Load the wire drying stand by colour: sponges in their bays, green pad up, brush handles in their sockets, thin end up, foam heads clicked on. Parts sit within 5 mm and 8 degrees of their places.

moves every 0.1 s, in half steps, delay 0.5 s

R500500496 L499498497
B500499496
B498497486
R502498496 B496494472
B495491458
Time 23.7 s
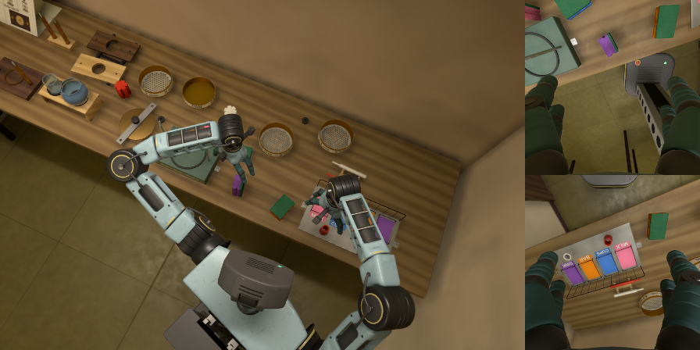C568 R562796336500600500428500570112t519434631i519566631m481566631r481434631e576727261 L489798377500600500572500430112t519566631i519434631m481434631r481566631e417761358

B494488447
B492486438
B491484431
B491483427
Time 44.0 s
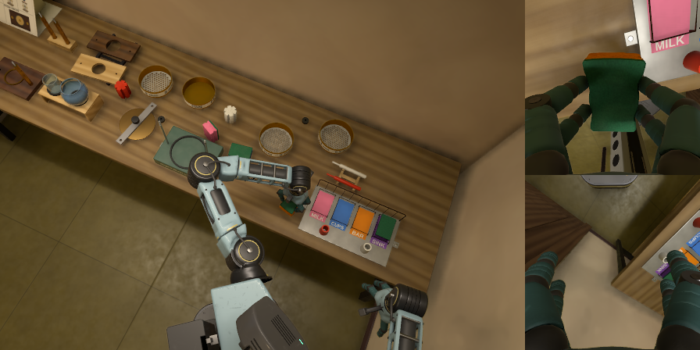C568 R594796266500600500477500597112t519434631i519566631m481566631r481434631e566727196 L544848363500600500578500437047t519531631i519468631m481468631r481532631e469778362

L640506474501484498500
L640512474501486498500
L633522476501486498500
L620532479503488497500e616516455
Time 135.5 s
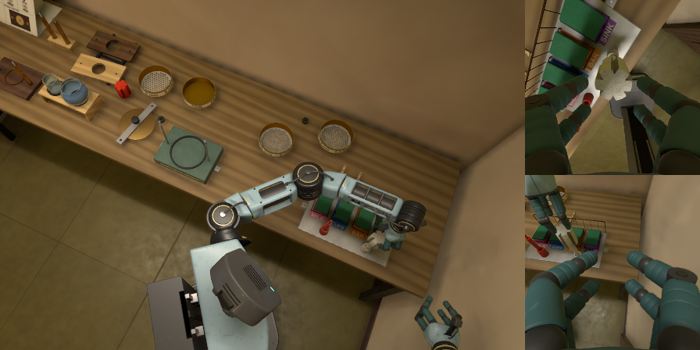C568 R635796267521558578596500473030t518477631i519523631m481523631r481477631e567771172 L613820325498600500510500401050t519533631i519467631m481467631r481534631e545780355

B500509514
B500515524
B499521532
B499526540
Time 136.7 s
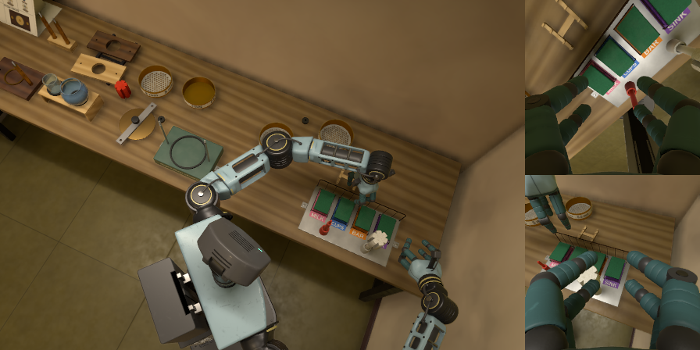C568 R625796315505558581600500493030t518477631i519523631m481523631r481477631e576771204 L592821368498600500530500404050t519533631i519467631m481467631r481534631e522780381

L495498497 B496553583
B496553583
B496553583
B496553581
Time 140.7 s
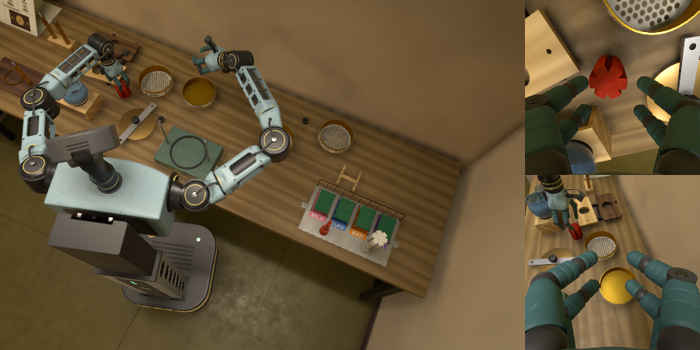C568 R457796479435558549560500580030t518477631i519523631m481523631r481477631e520771380 L366852492500600500571500430050t519533631i519467631m481467631r481534631e328793424

hold
L502498496
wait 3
L498514504
L497530507
L497550507
L496562505t500496500i500504500m500504500r500496500
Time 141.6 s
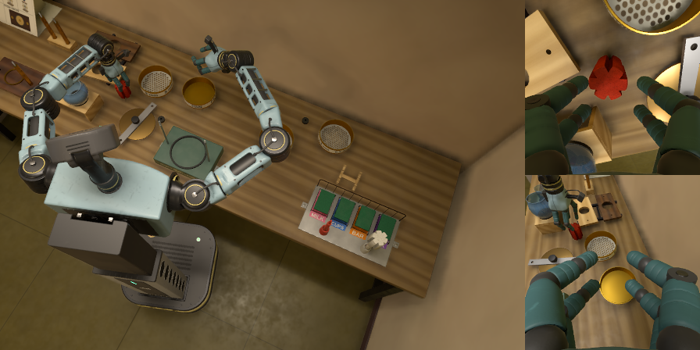C568 R457796479435558549560500580030t518477631i519523631m481523631r481477631e520771380 L366853492500600500571500430050t519533631i519467631m481467631r481534631e328793424

L497560501t500493499i500512498m500512498r500488498
L498552499500502500500t500497500i500504500m500504500r500496500
L499532497t500491499i500514497m500514497r500486497
Lt500501501i500498501m500498501r500501501
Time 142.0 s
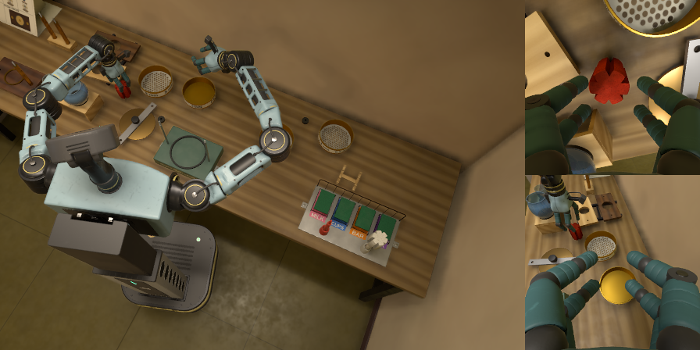C568 R457796479435558549560500580030t518477631i519523631m481523631r481477631e520771380 L366856493500600500571500430050t519533631i519467631m481467631r481534631e329794424

Li500497501m500496501r500502501
Lt500496499i500506499m500506499r500494499
Lt500483495i500526491m500526491r500474491
Lt500472489i500541480m500541480r500460480
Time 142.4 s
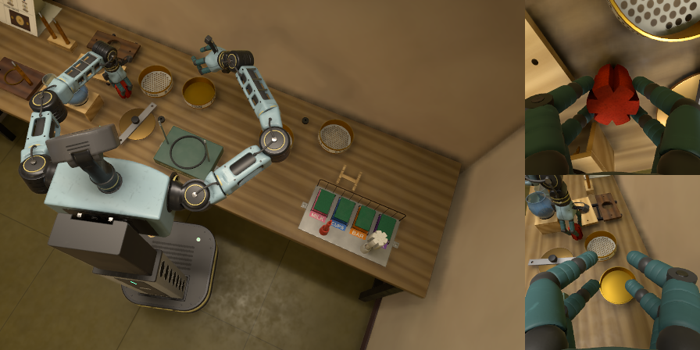C568 R457796478435558549560500580030t518477631i519523631m481523631r481477631e520771380 L365865493500600500571500429039t519528630i519473631m481473631r481528631e332798424

Lt500471487i500543476m500542476r500457476
L499494497t499472488m500541477
L499480497
L499460497
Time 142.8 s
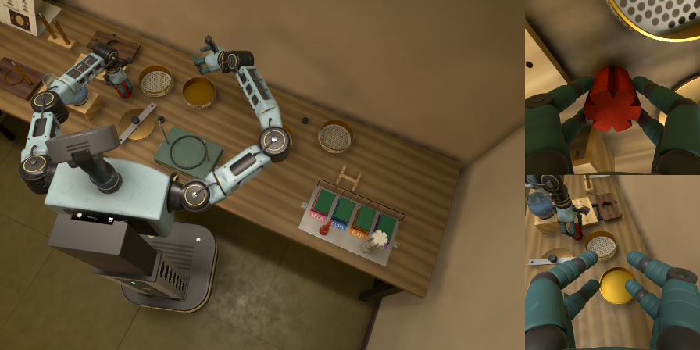C568 R457796479435558549560500580030t518477631i519523631m481523631r481477631e520771380 L365866493500600500571500429037t519527631i519473631m481474631r481527631e333798424

L499434497
L499412497
L499394497
L497390497
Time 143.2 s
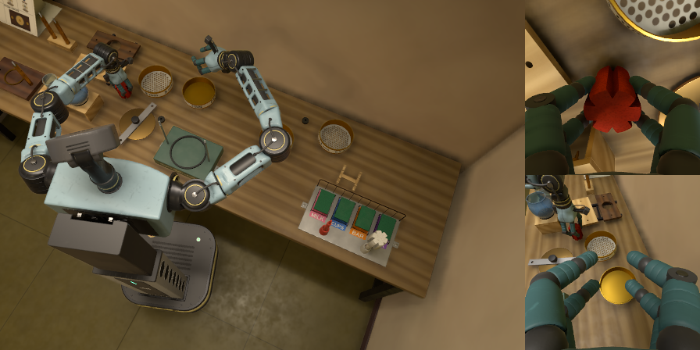C568 R457796479435558549560500580030t518477631i519523631m481523631r481477631e520771380 L365866493500600500571500429032t520524629i519476630m481476630r481524630e333799424

L500396496
L499412497
L499442497
L499468497
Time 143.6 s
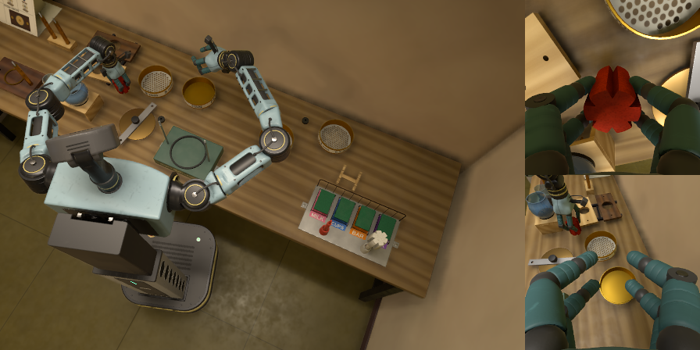C568 R457796479435558549560500580030t518477631i519523631m481523631r481477631e520771380 L365855493500600500571500429032t519524629i519476630m481476630r481524630e331795425

hold
hold
hold
hold
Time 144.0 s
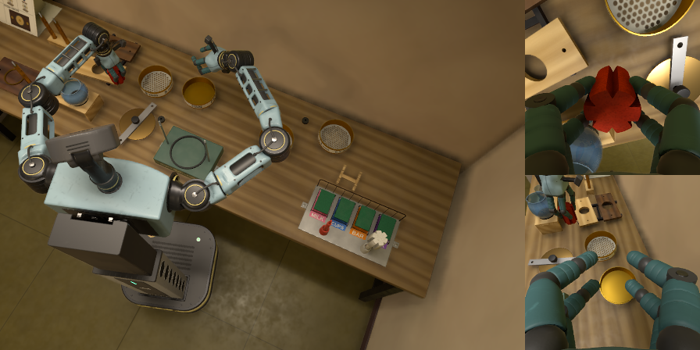C568 R457796479435558549560500580030t518477631i519523631m481523631r481477631e520771380 L365839493500600500571500429032t519524629i519476630m481476630r481524630e329788425

B500499498
B499497492
B498495484
B498492475
B497489467
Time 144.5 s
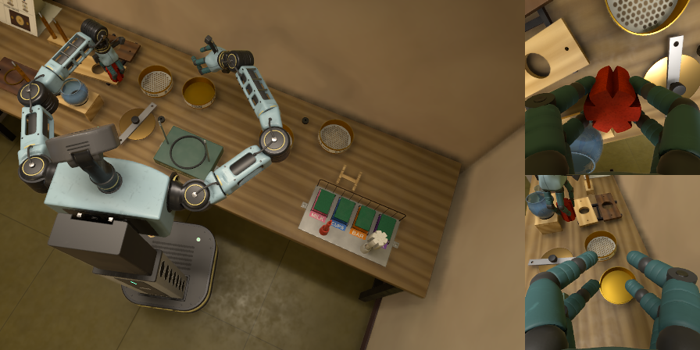C568 R457796479435558549560500580030t518477631i519523631m481523631r481477631e520771380 L365837493500600500571500429032t519524629i519476630m481476630r481524630e329786425

B496486459
B495484452
B494482445
L500498496 B493480439
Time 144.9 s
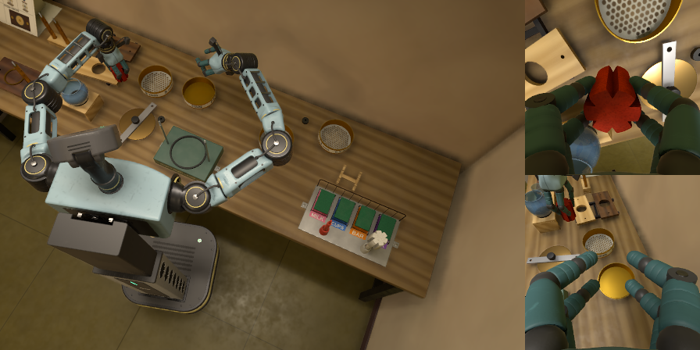C568 R463796476437559551563500578030t518477631i519523631m481523631r481477631e522771377 L372837494500600500568500427032t519524629i519476630m481476630r481524630e332786426

B493478434
B492476429
B491475424
B491474421
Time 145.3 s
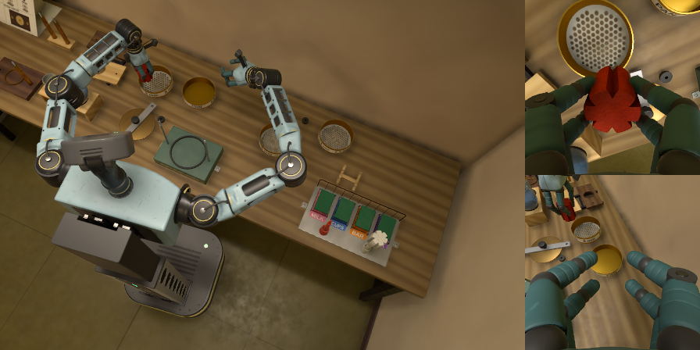C568 R487796464444559559572500569030t518477631i519523631m481523631r481477631e532771360 L399837494500600500558500419032t519524629i519476630m481476630r481524630e349786432

Lt499474489i501542476m501541476r501459477 B491474419
B490473418
B490473417
B490473417
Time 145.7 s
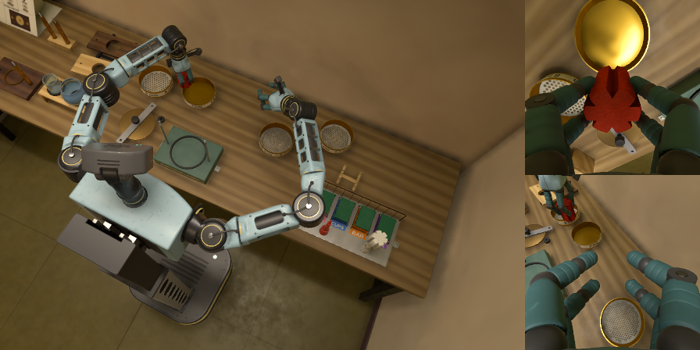C568 R521796440457559569585500553030t518477631i519523631m481523631r481477631e543771329 L441837486500600500540500409032t519524629i519476630m481476630r481524630e378786435

B491474418
B491474421
B491475424
B492476428
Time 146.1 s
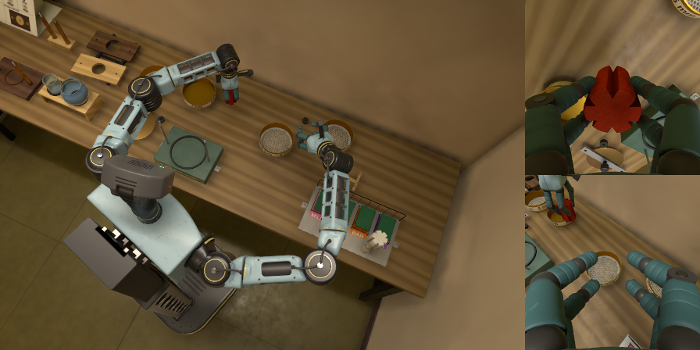C568 R554796401475558577595500531030t518477631i519523631m481523631r481477631e548771289 L487837466500600500517500401032t519524629i519476630m481476630r481524630e414786432

B493478432
B493480437
B494481444
B495483451
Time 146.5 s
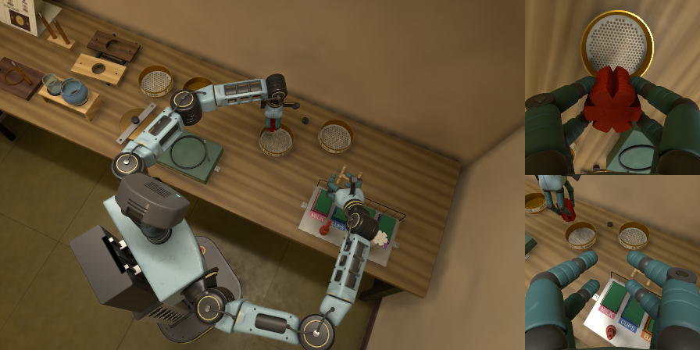C568 R576796357495558581600500507030t518477631i519523631m481523631r481477631e544771249 L527837436500600500493500400032t519524629i519476630m481476630r481524630e448786421

B496486458
B496489465
L497500503498500499500 B497491473
B498494482
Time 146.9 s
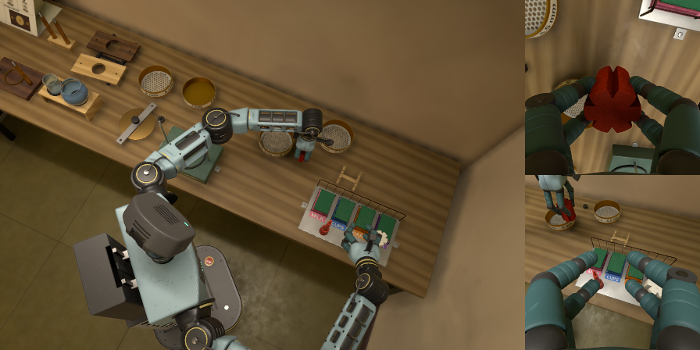C568 R586796317511558581599500487030t518477631i519523631m481523631r481477631e532771217 L554837404500600500473500404032t519524629i519476630m481476630r481524630e474786404

B499497490
L497500503
hold
hold
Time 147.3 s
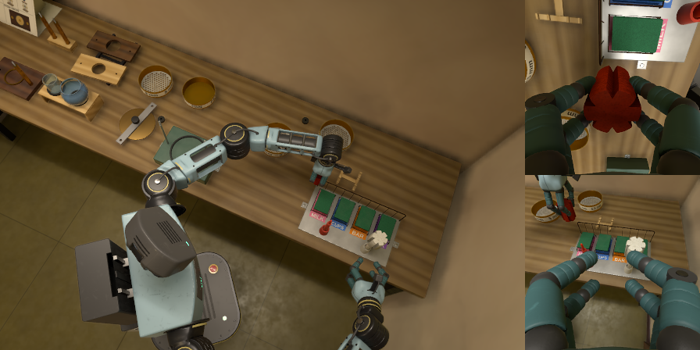C568 R588796292520558579597500475030t518477631i519523631m481523631r481477631e522771198 L567837383500600500461500408032t519524629i519476630m481476630r481524630e489786391

hold
hold
L498492486t499474490i501542476m501541476r501459477
L500484471i501542476m501541476r501459477
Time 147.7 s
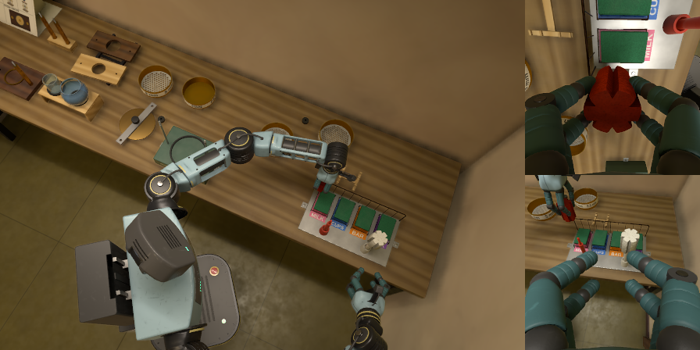C568 R588796287522558578596500472030t518477631i519523631m481523631r481477631e518771193 L569837378500600500459500409032t519524629i519476630m481476630r481524630e493786387

L503472451i501542476m501541476r501459477
L507464433i501542476m501541476r501459477
L510456412502500501500i501542476m501541476r501459477
L511450399i501542476m501541476r501459477
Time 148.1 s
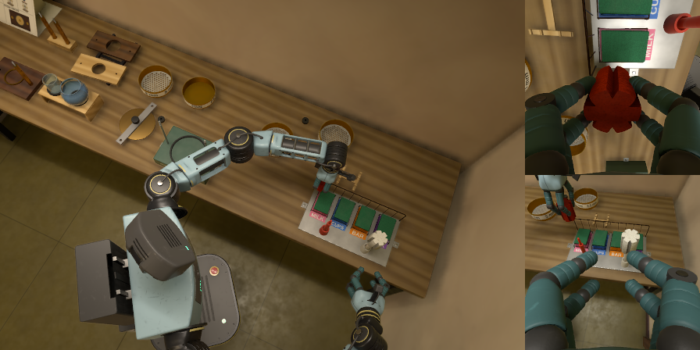C568 R588796287522558578596500472030t518477631i519523631m481523631r481477631e518771193 L569837378500600500459500409032t519524629i519476630m481476630r481524630e492786388

L512450393i501542476m501541476r501459477
L509454394i501542476m501541476r501459477
L511462401i501542476m501541476r501459477
L507472413i501542476m501541476r501459477
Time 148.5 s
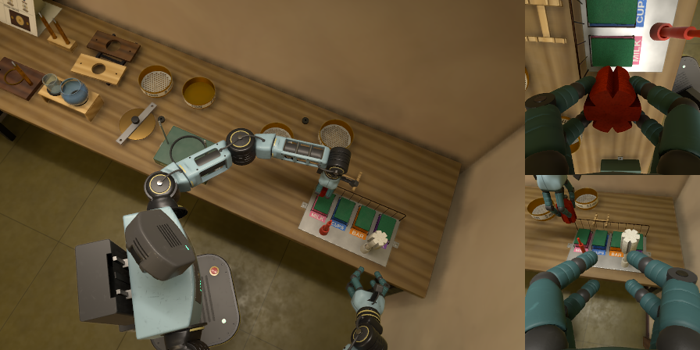C568 R588796287522558578596500472030t518477631i519523631m481523631r481477631e518771193 L570833370500600500459500409032t519524629i519476630m481477630r481524630e494785385

L505490436500500500500i501542476m501541476r502459477
L501506459i502542476m502541476r502459477
L500510480i502542476m502541476r502459477
Li502542476m502541476r502459477
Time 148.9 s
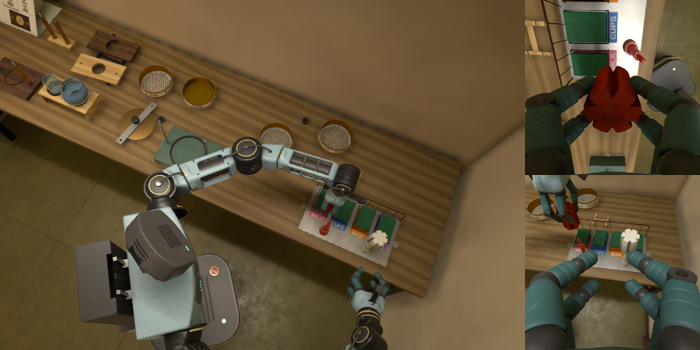C568 R588796287522558578596500472030t518477631i519523631m481523631r481477631e518771193 L573825353499600501459500409032t519524629i519476630m481477630r481524630e499781376

L496502498i502542476m502541476r502459477
Li502542476m502541476r502459477
Li502542476m502541476r502459477
Li502542476m502541476r502459477
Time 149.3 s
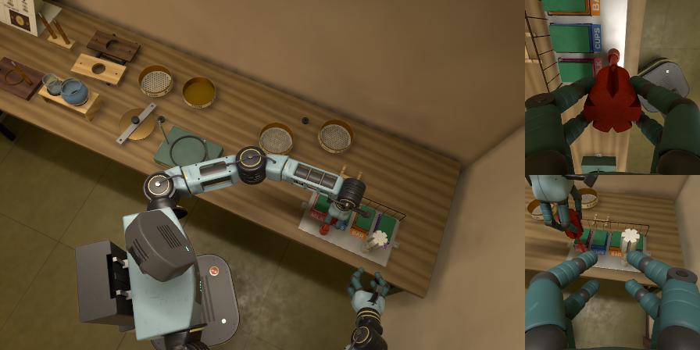C568 R588796287522558578596500472030t518477631i519523631m481523631r481477631e518771193 L574823342499600501459500409032t519524629i519476630m481477630r481524630e502779367

Li502542476m502541476r502459477
L497500503i502542476m502541476r502459477
L496500505i502542476m502541476r502459477
Li502542476m502541476r502459477
Li502542476m502541476r502459477
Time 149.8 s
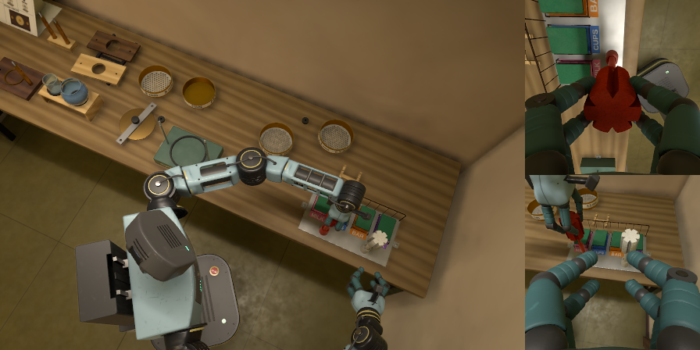C568 R588796287522558578596500472030t518477631i519523631m481523631r481477631e518771193 L574824341499600501459500409032t519524629i519476630m481477630r481524630e502779367

Li502542476m502541476r502459477
Li502542475m502541475r502459476
Li502542475m502541475r502459476
Li502542476m502541476r502459477
L497502503i502542476m502541476r502459477
L498510504i502542476m502541476r502458477
L498518504499500502500i502542476m502541476r502458477
L497522501i502542476m502541476r502458477
L497522501i502542476m502541476r502458477
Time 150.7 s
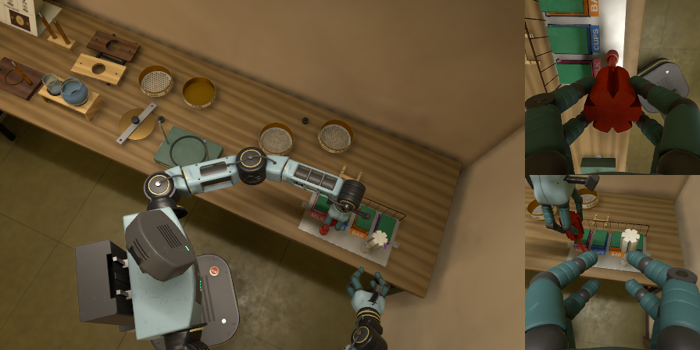C568 R588796287522558578596500472030t518477631i519523631m481523631r481477631e518771193 L574824342499600501459500409032t519524630i519476630m481477630r481524630e502780367

L497522501i502542476m502541476r502458477
L497516503i502542476m502541476r502458477
L497510503i502542476m502541476r502458477
Li502542476m502541476r502458477
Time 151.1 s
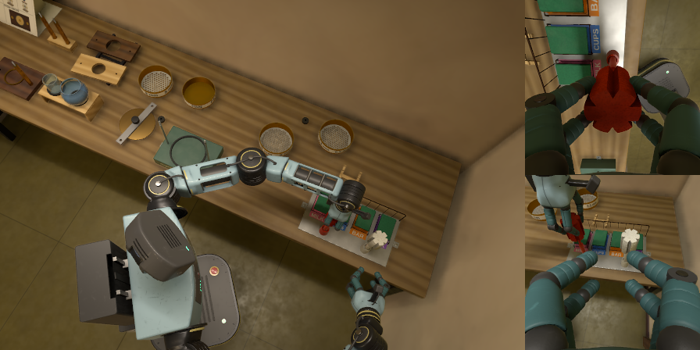C568 R588796287522558578596500472030t518477631i519523631m481523631r481477631e518771193 L574826342499600501459500409032t519524630i519476630m481477630r481524630e502780367

Li502542476m502541476r502458477
Li502542476m502541476r502458477
Li502542476m502541476r502458477
L496500500i502542476m502541476r502458477
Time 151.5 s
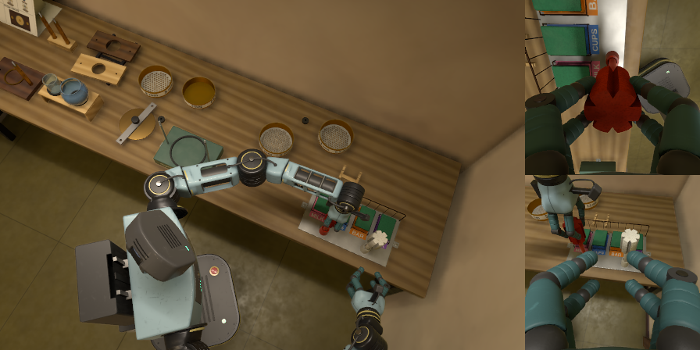C568 R588796287522558578596500472030t518477631i519523631m481523631r481477631e518771193 L574830342498600500459500409032t519524630i519476630m481477630r481524630e503782367

L496506500i502542475m502541475r502458476
L496514500i502542475m502541475r502458476
L495522502t498474490i502542475m502541475r502458476
L497526503i502542476m502541476r502458477
L497530503i502542476m502541476r502458477
L497532501t499474490i502541476m502541476r502459477
L497534501i502541476m502541476r502459477
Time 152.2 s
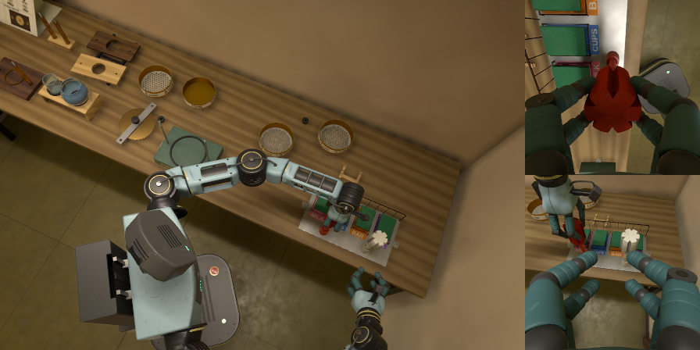C568 R588796287522558578596500472030t518477631i519523631m481523631r481477631e518771193 L574830342498600500459500409032t519524630i519476630m481477630r481524630e503782367

L497538503t500473488i500541477m500541477
L498536504
L499522502
hold
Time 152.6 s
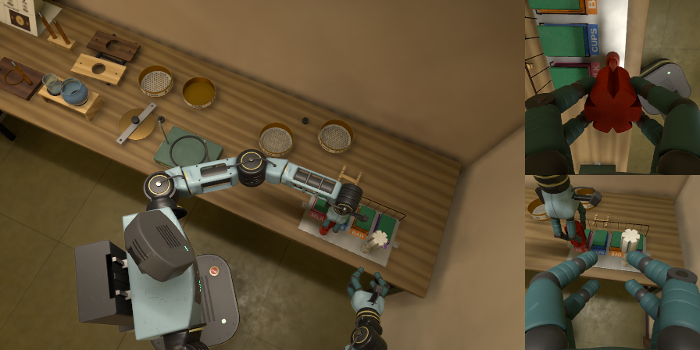C568 R588796287522558578596500472030t518477631i519523631m481523631r481477631e519771193 L574833342499600500459500409032t519524630i519476630m481477630r481524630e502784367

hold
hold
hold
L499510502
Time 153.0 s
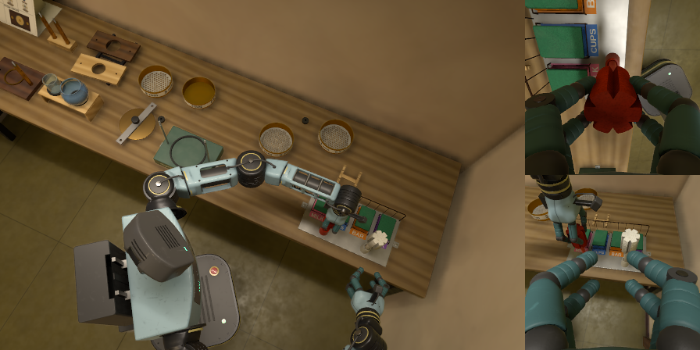C568 R588796287522558578596500472030t518477631i519523631m481523631r481477631e519771193 L574836342499600500459500409031t520524629i519476630m481477630r481524630e502785367

L497502501
L497494501
L497488503500500500500
hold
L496492500
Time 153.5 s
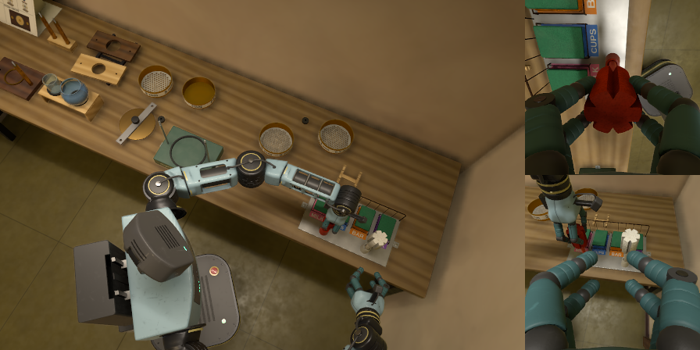C568 R588796287523558578596500472030t518477631i519523631m481523631r481477631e519771193 L574836342499600501459500409031t520524629i519476630m481477630r481524630e502785367

L494502499
L496508500t499479493i500533485m500532485r500467485
Lt500493498i500512497m500512497r500488497
L497504501t500501500i500499500m500499500r500501500
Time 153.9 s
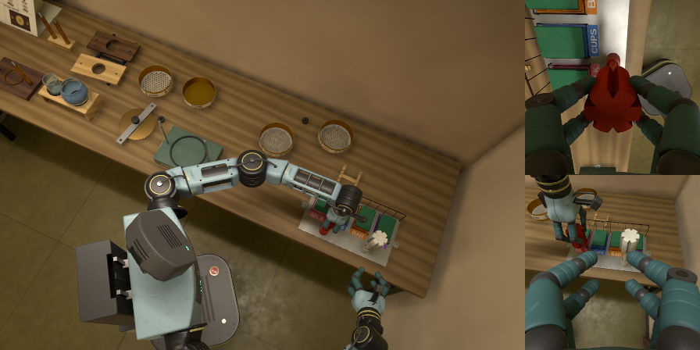C568 R588797287522558578596500472030t518477631i519523631m481523631r481477631e519771193 L575835342499600501459500409031t520524629i519476630m481477630r481524630e502785367

Lt500503500i500497500m500497500r500503500
Lt500504500i500496500m500496500r500504500
Lt499507501i500494500m500493500r500506500
Lt499508501i500493500m500492500r500507500
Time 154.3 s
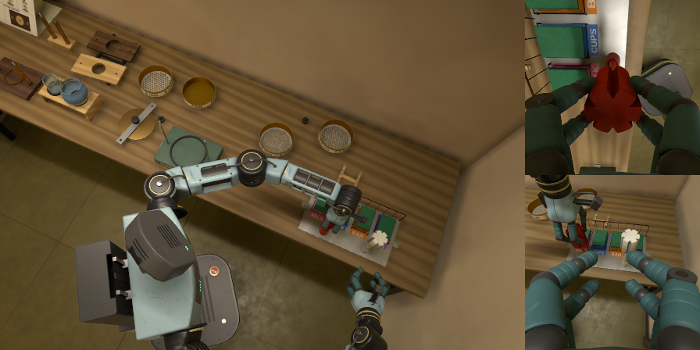C568 R588796287522558578596500472030t518477631i519523631m481523631r481477631e518771193 L574835342499600501459500409032t520524629i519476630m481477630r481524630e502785367

Lt499504501i500493500m500492500r500504500
Li500495501m500493501
hold
Li500498501
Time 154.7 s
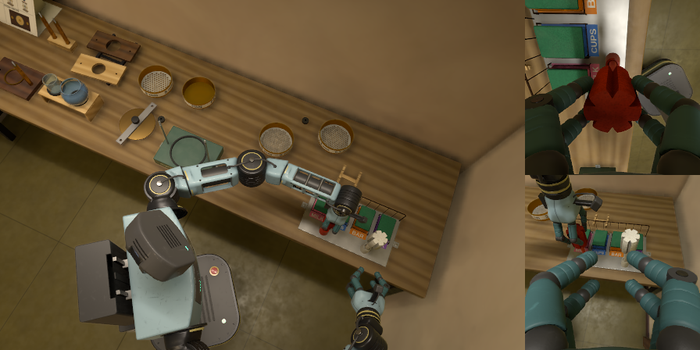C568 R588796287522558578596500472030t518477631i519523631m481523631r481477631e518771193 L574836342499600501459500409040t520528630i519472630m481473630r481528631e502785367

Li500502500m500502500
Lm500503500
Li500503500
Lm500502500
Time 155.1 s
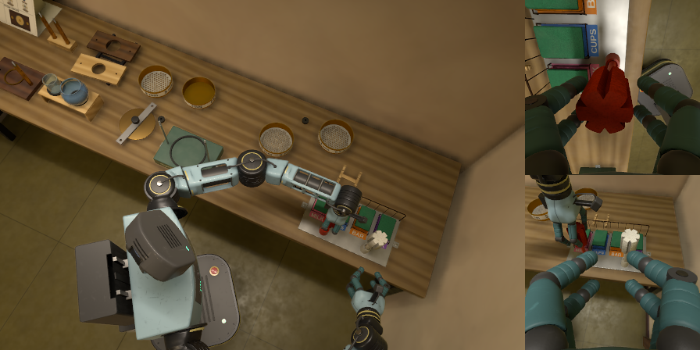C568 R588796287522558578596500472030t518477631i519523631m481523631r481477631e518771193 L574836342499600501459500409052t519533631i519465631m481465631r481533631e502785367

hold
hold
hold
Lm500501500
